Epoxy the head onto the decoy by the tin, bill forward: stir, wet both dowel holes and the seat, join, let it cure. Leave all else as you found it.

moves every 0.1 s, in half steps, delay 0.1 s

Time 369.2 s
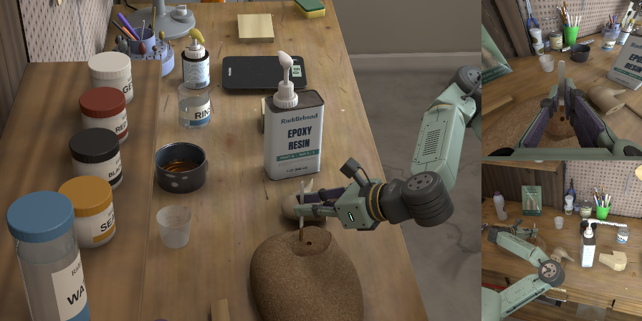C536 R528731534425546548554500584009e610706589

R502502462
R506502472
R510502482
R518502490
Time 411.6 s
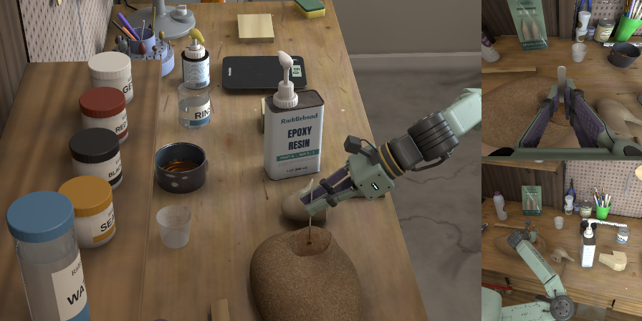C536 R533731537419559497496500600009e634725607

R490502484
R496502486
R500502486
R500502486
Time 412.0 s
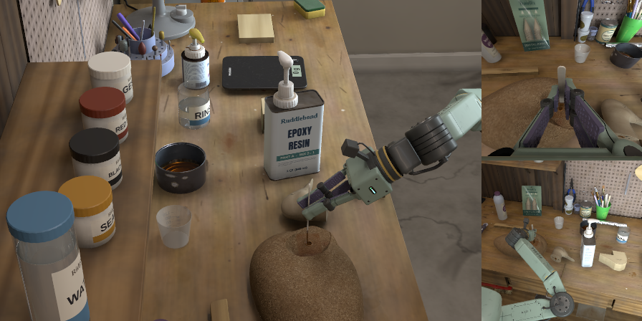C536 R531731534419559497496500600009e631724606

R498500496
R498500506
R498500512498500500500
R498500514
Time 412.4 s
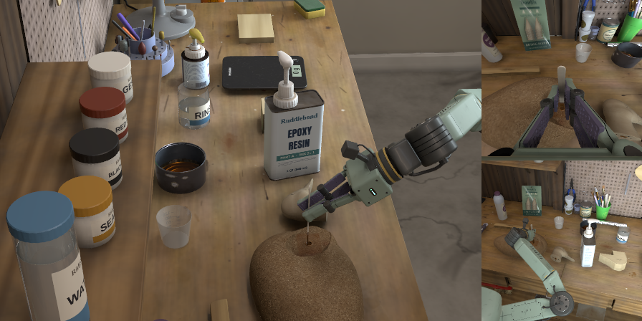C536 R531731534420559497496500600009e630724605

R496500508
R492500500
R488500496
R488500492
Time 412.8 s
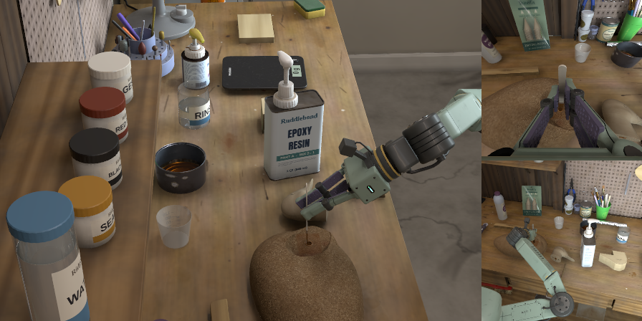C536 R530731535420560497496501600009e631724605

R492500490
R496502490
R498502496
R500502506
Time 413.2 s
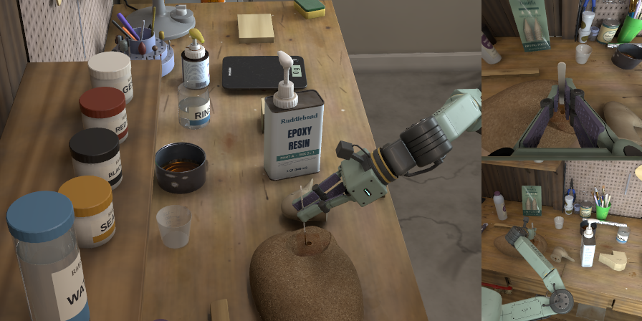C536 R529731533420559498497500600009e628723604

R500502512
R500502514
R500502504
R500502494
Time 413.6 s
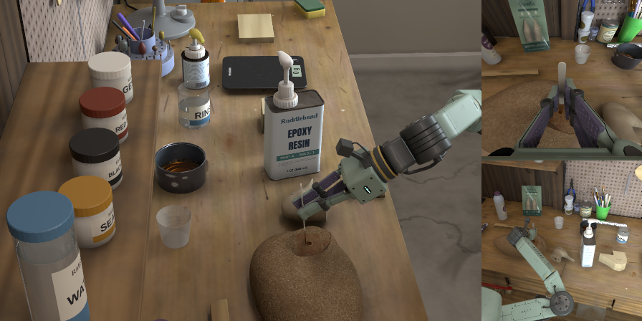C536 R529731535419559496496501600009e630725605

R500502486
R500502486
R500502494
R498502506
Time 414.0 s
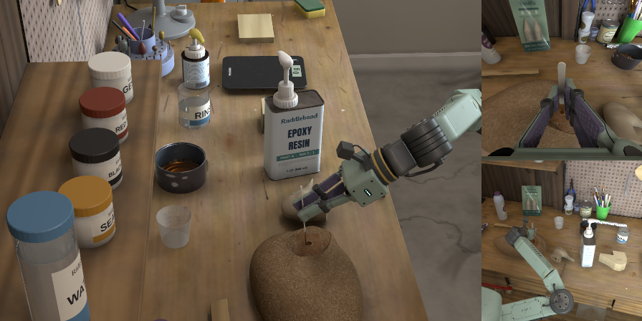C536 R529731533419559498497499600009e629723604

R498502512
R498502514
R500502504
R500502494
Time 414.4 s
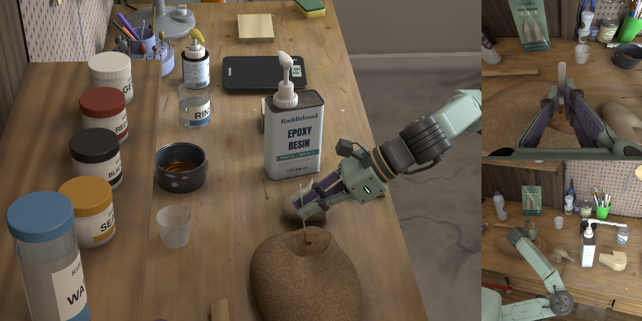C536 R529731535419559497496501600009e630724605

R500502486
R500502480
R500502478
R500502478
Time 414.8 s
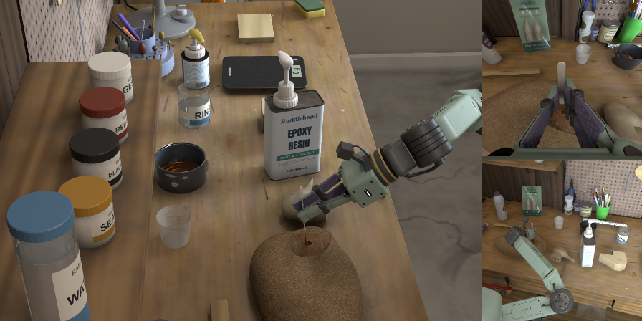C536 R529731532419559498497500600009e628723604

R500502480
R500502482
R500502492
R502500504
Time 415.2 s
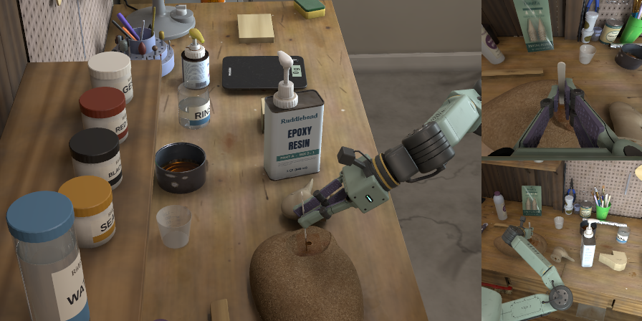C536 R529731529419559497497500600009e626722603

R506500510
R512500510
R516500506
R516500504
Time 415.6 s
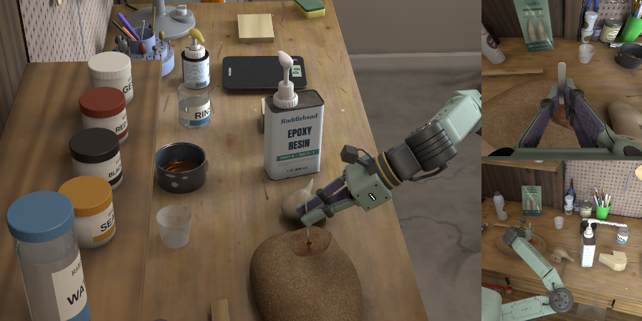C536 R531731530419559497496500600009e627723604

R510500500
R506502492
R502502486
R500502486
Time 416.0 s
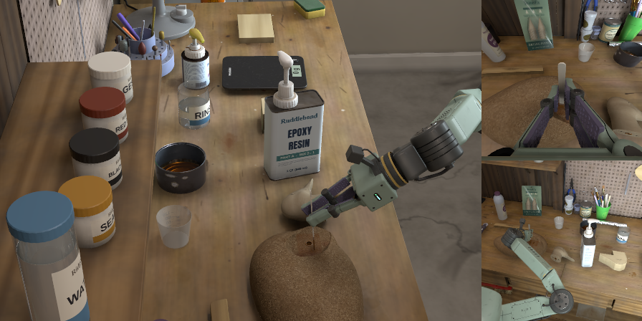C536 R533731530419559497497500600009e629723604

R500502498
R500502508
R498500514
R498500516
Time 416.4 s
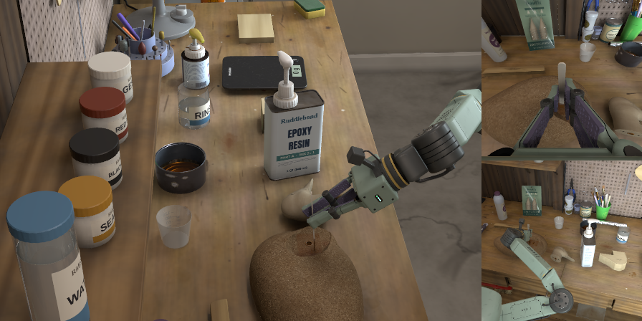C536 R533731529419559497496501600009e628723604

R500500504
R500500492
R500500486
R500502488
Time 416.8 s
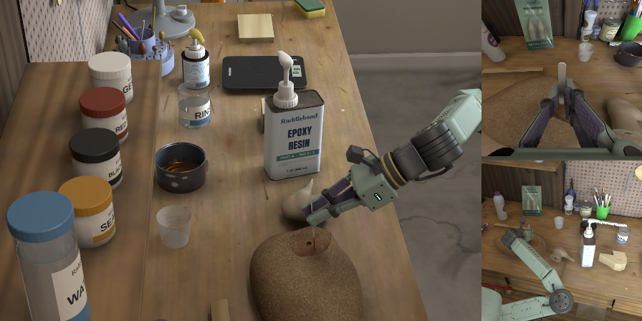C536 R533731529419559497496500600009e629723604

R500500498
R500500506
R500500514
R500500514
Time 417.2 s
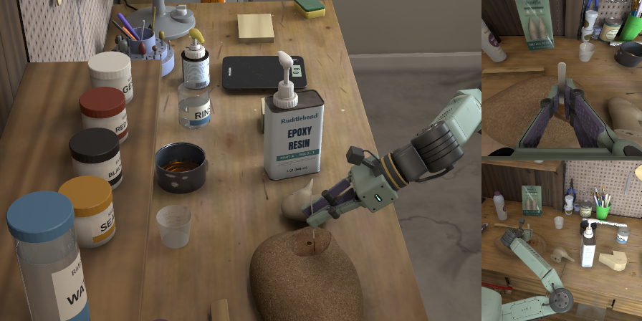C536 R533731529419559497496500600009e628723604

R498490508
R500476502
R500462500
R500456500
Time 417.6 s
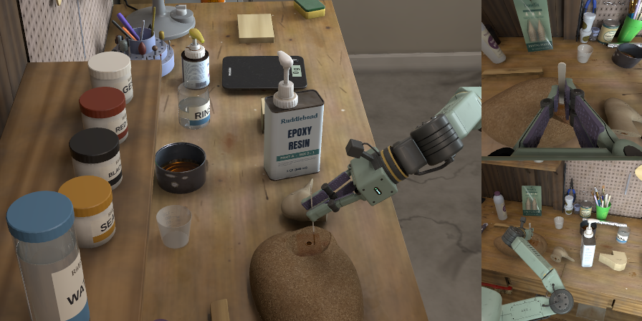C536 R533728531420559497496500600009e629722604

R500470500
hold
hold
hold
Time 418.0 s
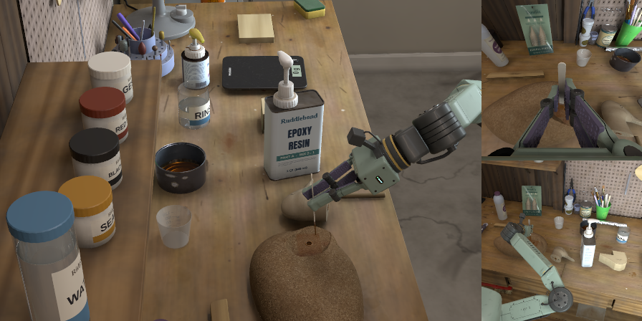C536 R533723531420559497496500600009e629719604

hold
R498482526506496496500
R496470552514490490500
R495484562526476478500
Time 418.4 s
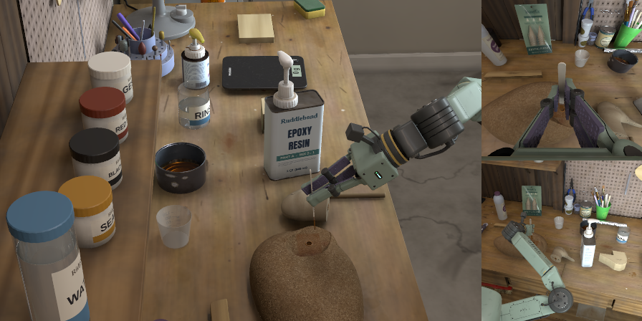C536 R533721534421561497494497600009e630718604

R493508562538466468500
R491518560542458464500
R493520560540454462500
R493520560536452462500
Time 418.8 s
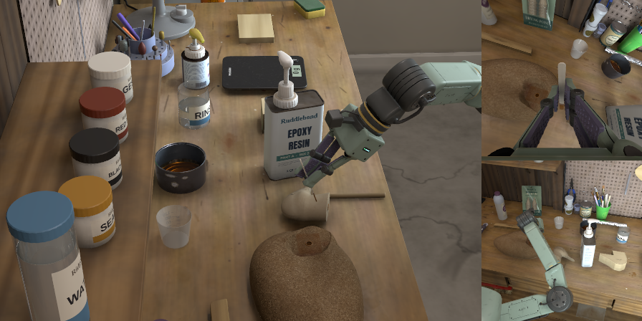C536 R531722548438578497465476591009e631713603

R493520560534450462500
R493520560530446460500
R495520560526444460500
R493520558522444462500
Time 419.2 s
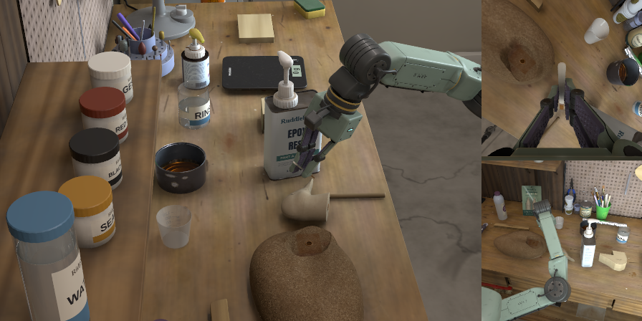C536 R529726561465594497427474564009e625709599

R493518558518442462500
R493518558514440462500e452476458
R494518556510444466500e456476458
R496510536506464478500
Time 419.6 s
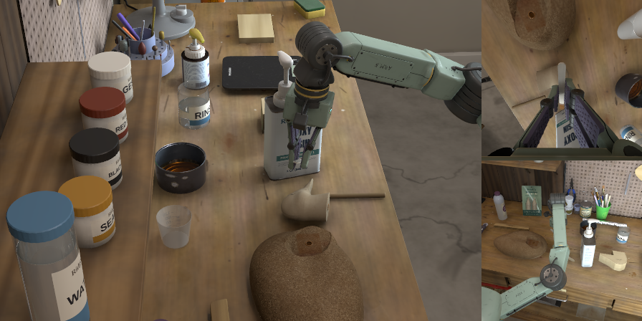C536 R528730573493600499403494524009e615706592

hold
hold
hold
B501500500
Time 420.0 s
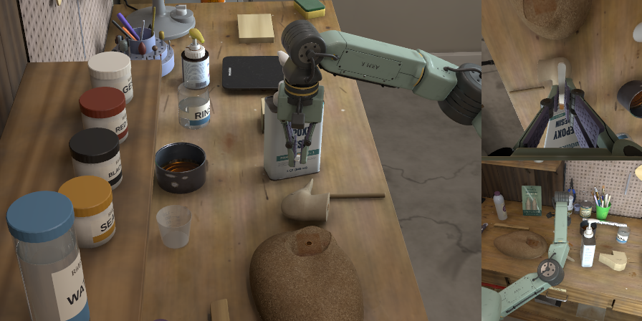C536 R528731576500600500401500514009e610704588

B508500500
B521499500
B536499500
B548499500
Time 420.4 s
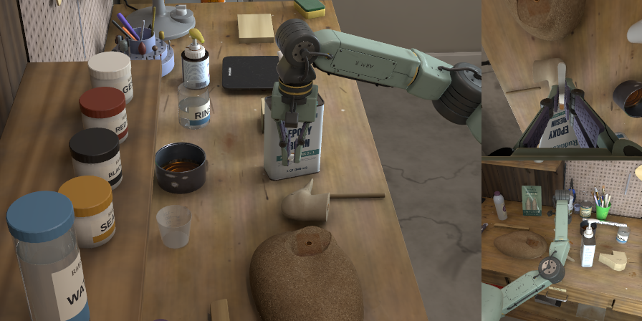C536 R522730576499600500401499514009e607704588

R496504500 B555499500
B559498500
B558498500
B552498499
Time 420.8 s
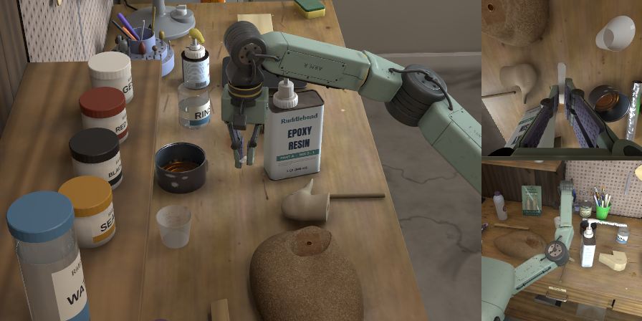C536 R498731575500600500401500514009e584704587

B542499499
B530499500
B515500500
hold
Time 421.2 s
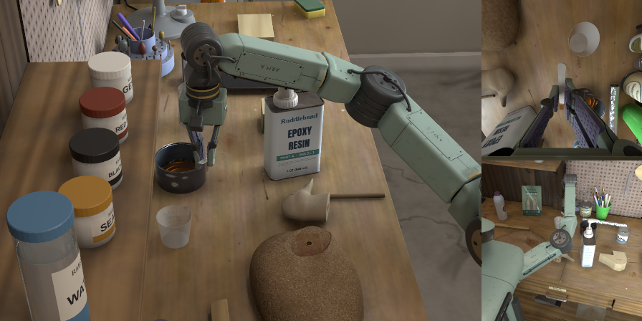C536 R481731575500600500401500514009e565704587

hold
hold
hold
hold
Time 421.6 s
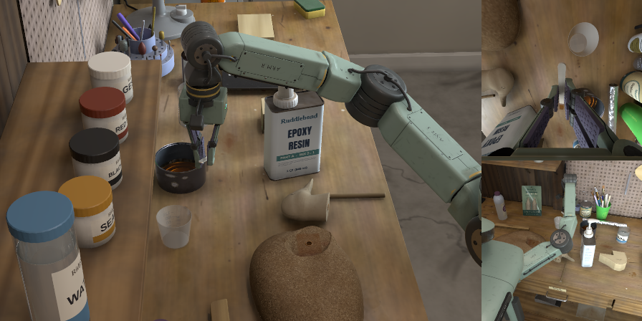C536 R481731575500600500401500514009e565704587

hold
R480506528
R458514554
R447520566
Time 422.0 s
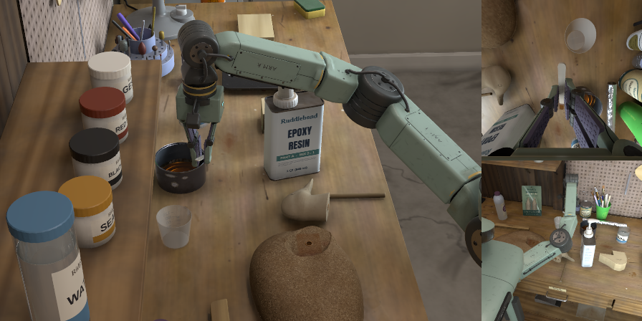C536 R479732579500600500401500514009e563704586

R449518564
R453518562
R456524556504498500500
R470534542
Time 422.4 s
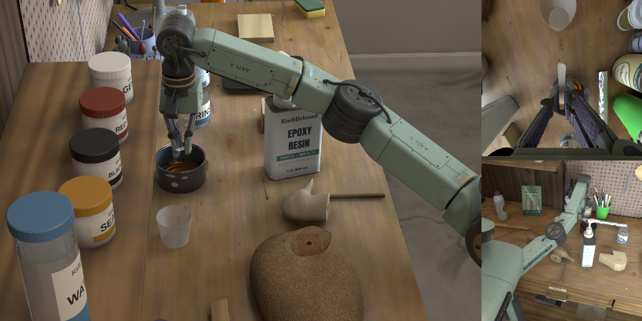C536 R468736592500600499401501514009e552706576

R482542530
R492548520
R498550512
R500548508
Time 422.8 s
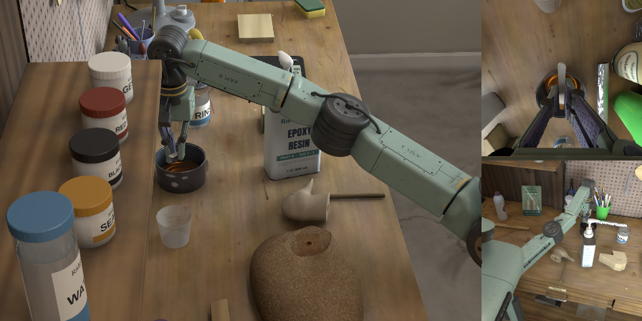C536 R465745598501600501401501513009e546710570

R500542508
R500532506
R502524504500500502512
R502512502
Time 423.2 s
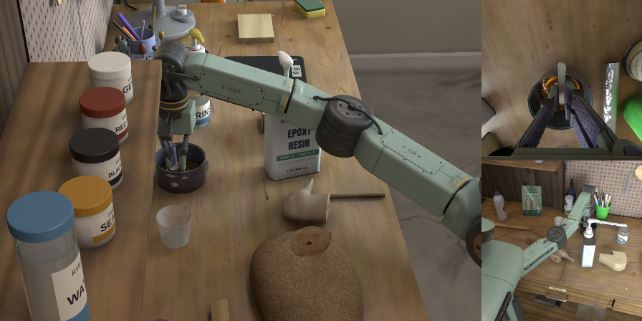C536 R465754599500600501401500513009e549714576

R500502500500500500500
hold
R500500500
hold
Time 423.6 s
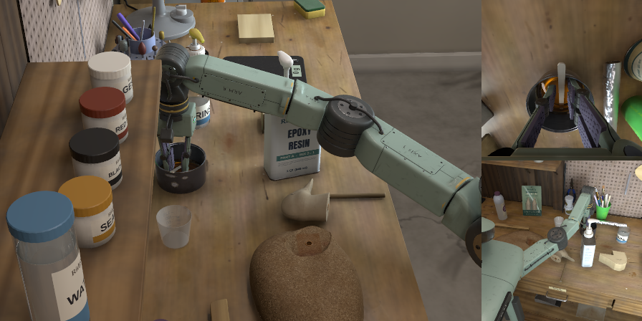C536 R465754599500600501401500513021e550715577

hold
hold
R500470500
R500440500500502500504
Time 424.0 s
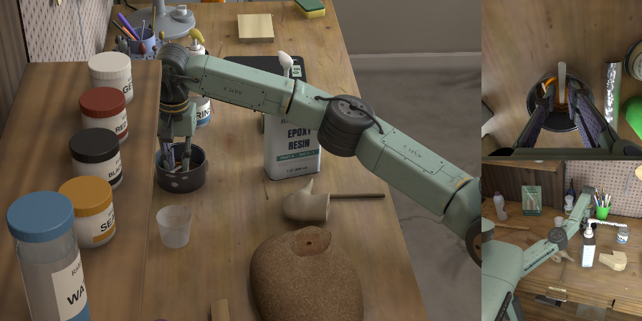C536 R465754600500600501401500513021e550715578

R504428496500510500500
R512438496500520500522
R522452496500538500500
R532462494500554500532
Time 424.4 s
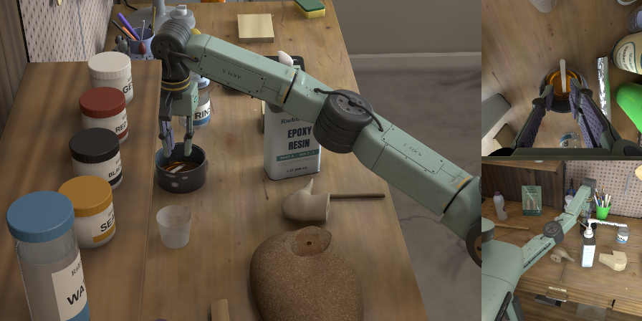C536 R467740599500600501403500524032e548709571

R536468494500562500500
R536472494500560500500
R524482494498540500500
hold
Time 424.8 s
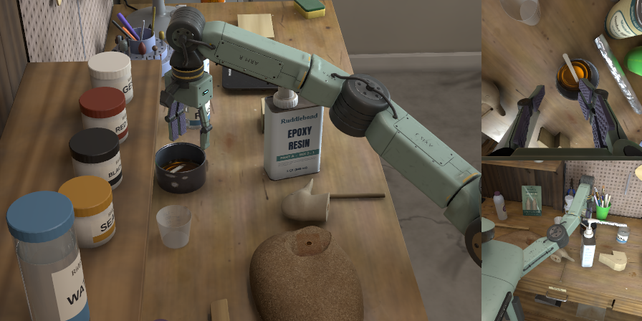C536 R474734598500600501422499562060e556705580

hold
hold
B499500500
B495504500
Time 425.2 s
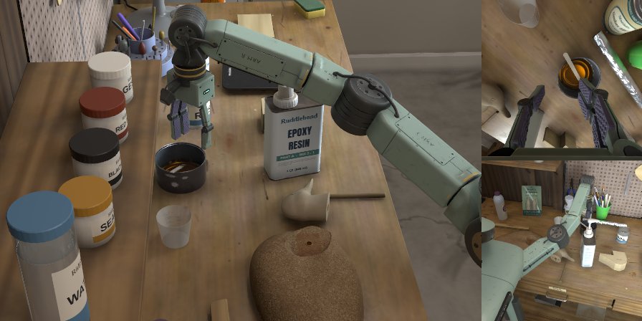C536 R474733598500600500423500564060e557705580

B489510500
B481517500
B474524500
B467530500
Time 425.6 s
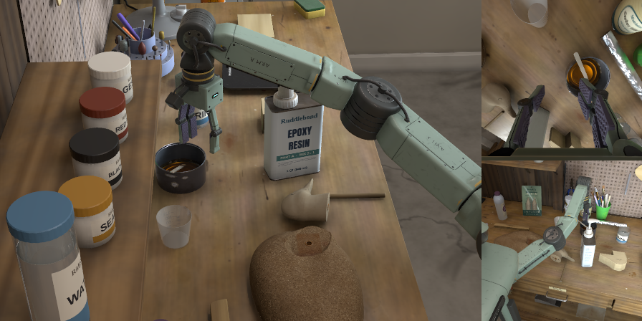C536 R480734593500600500423500564060e561705577

B463534500
B458538500
B457540500
B456541500
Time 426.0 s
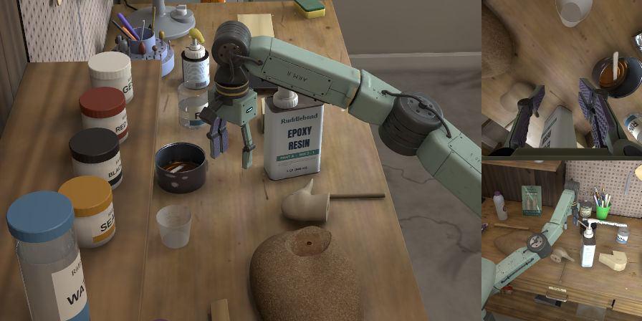C536 R498734579500600500423500564060e578705564

B457539500
B459537500
B463534501
B468529501
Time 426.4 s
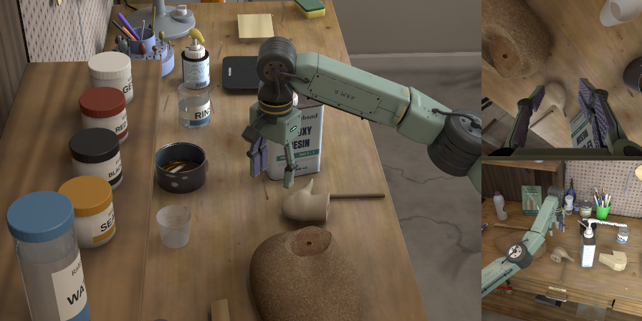C536 R517733563500600500423500564060e598705548

B473524500
B480519499
B488512500
hold
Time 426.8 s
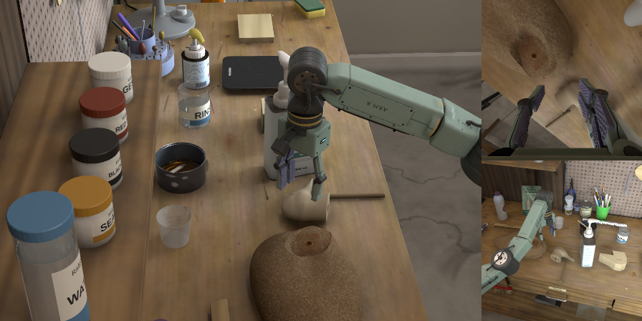C536 R528733554500600500423500564060e610705538

hold
hold
hold
hold
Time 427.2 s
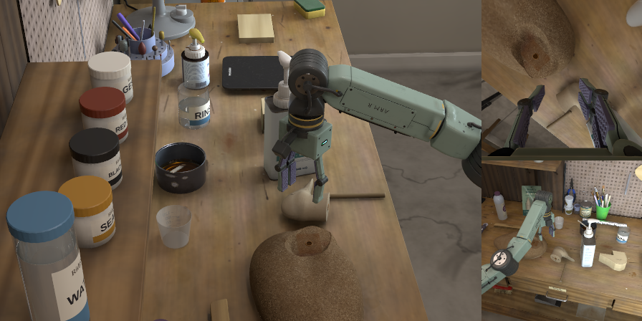C536 R528734554500600500423500564060e611705536

hold
R502502506500504500500
R520514532500524500500
R541528562500544500500
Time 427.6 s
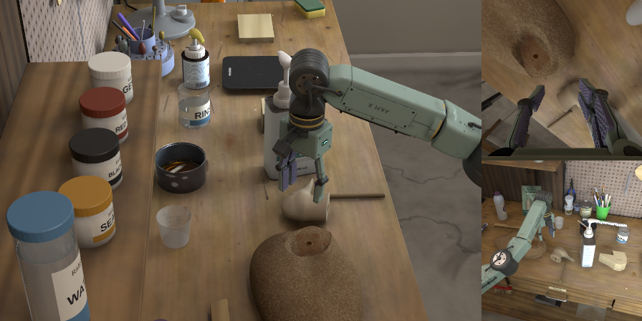C536 R529734554500600500425500566060e611705536

R551536580500554500500
R549536578500556500500
R549536578500556500500
R551536580500556500500
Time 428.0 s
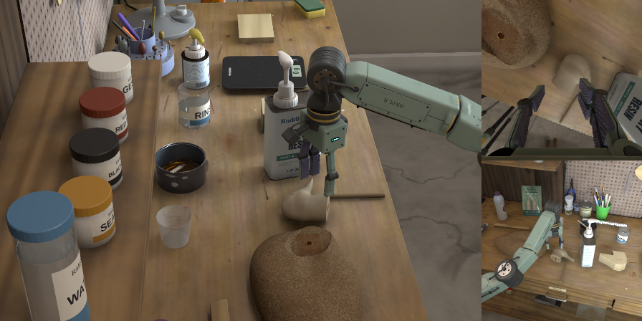C536 R539741570500600500457500590060e620708546

R551534580500556500500
R547532572500552500500
R528522544500532500500
R510508516500512500500
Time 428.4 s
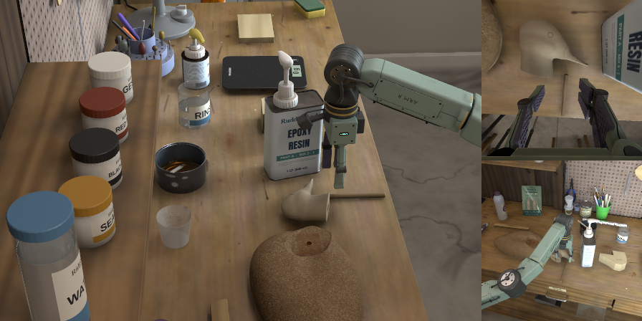C536 R549748586500600500494500600060e629712552

hold
hold
hold
hold
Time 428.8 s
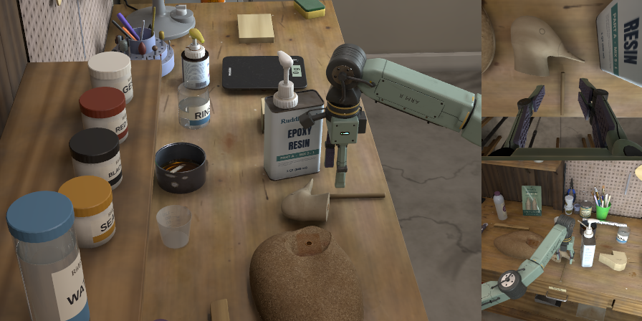C536 R549749587500600500496500600060e630712553

hold
R504518502500500500489
R510536502500500500477
R512544504
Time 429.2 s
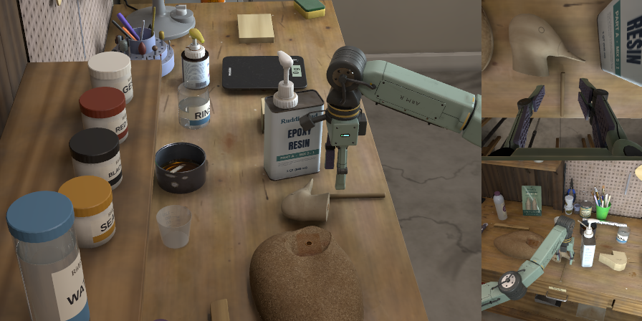C536 R550751587500600500496500600059e630713554

R510540502500502500473
R508536502
R504532500500500500483
R502528500
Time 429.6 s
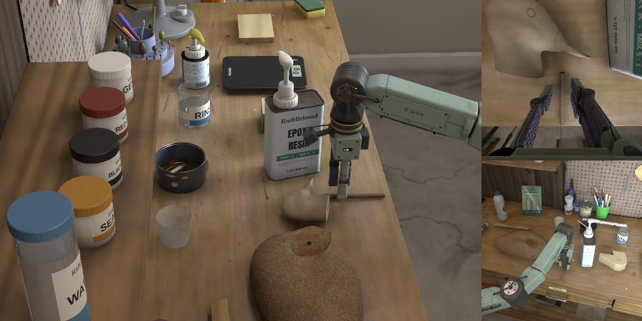C536 R552760587500600500497500600028e635717557

R500524500
R500516500
hold
R500502500500500500490
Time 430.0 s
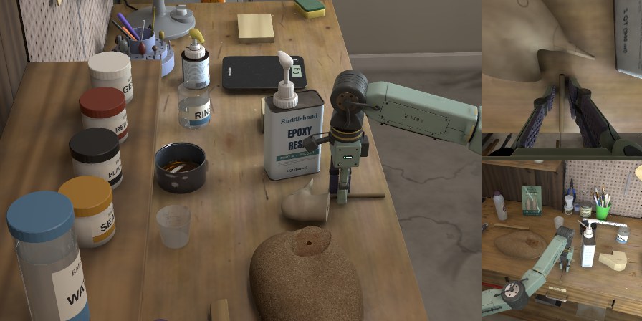C536 R552764587500600500497500600025e636719558

R500502500500500500476
hold
R500502500
hold
